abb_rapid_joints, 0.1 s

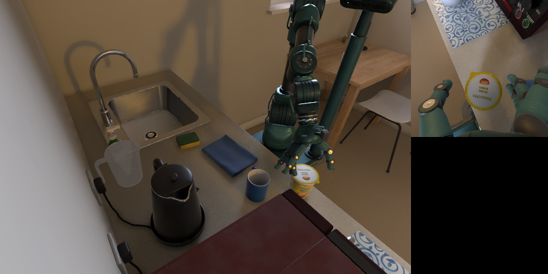R joints -43 -7 134 -16 19 78, 271 348 1057, 21 54 -82, 91 -42 -5, 110, tips 0 -65 144, 35 103 129, 12 63 146, -12 63 146, -35 103 129. Camera 853 626 1652, -40 -65 -64, -84 53 -1
MoveAbsJ [-42.7,-6.8,134.2,-15.6,19.4,78.1], vmax, fine, tool0;
g_MoveTo 109.9;
Set_thumb [0.0,-65.1,144.3];
Set_index [34.5,102.7,129.1];
Set_middle [11.5,63.0,146.4];
Set_ring [-11.5,63.0,146.4];
Set_little [-34.5,102.7,129.1];

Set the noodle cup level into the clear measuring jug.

MoveAbsJ [-39.1,-9.0,136.0,-17.6,20.7,76.0], vmax, fine, tool0;
g_MoveTo 110.1;
Set_thumb [0.0,-65.2,144.2];
Set_index [34.5,102.0,128.7];
Set_middle [11.5,63.6,146.9];
Set_ring [-11.5,63.6,146.9];
Set_little [-34.5,102.0,128.7];
